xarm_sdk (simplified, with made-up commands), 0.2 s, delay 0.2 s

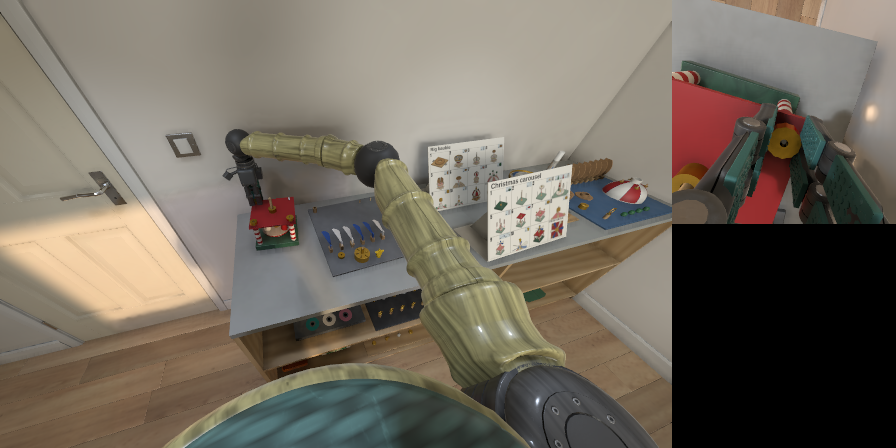R 935 16 949, 0 0 -100, 99 -16 0, 24. Base. Head -21 42. Camera 128 -29 1487, 69 -26 -68, -35 -94 0
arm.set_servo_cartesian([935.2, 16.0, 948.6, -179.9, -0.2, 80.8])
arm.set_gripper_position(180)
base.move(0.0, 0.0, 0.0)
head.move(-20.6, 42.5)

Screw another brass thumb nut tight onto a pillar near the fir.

arm.set_servo_cartesian([934.6, 16.0, 948.3, -179.7, -0.3, 80.6])
arm.set_gripper_position(271)
